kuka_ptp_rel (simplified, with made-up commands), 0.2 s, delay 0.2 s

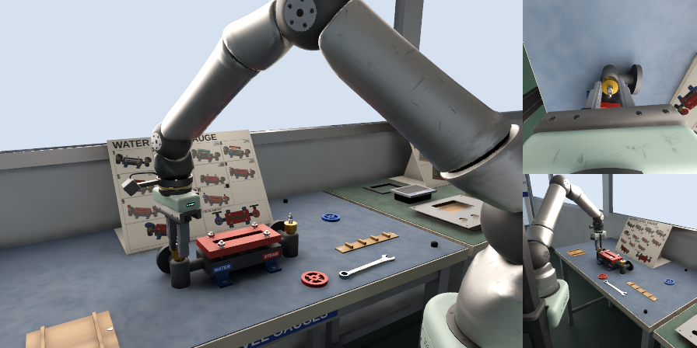R joints 9 42 -19 89 16 51 99, 577 -211 932, 0 0 -100, 74 -67 0, 29. Torso joints 544. Camera 321 472 1262, 12 -96 -24, -99 -12 0

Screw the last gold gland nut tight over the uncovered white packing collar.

PTP_REL {A1 -0.61, A2 0.27, A3 -0.89, A4 -0.23, A5 0.80, A6 0.23, A7 3.22}
GRIP(0.0)
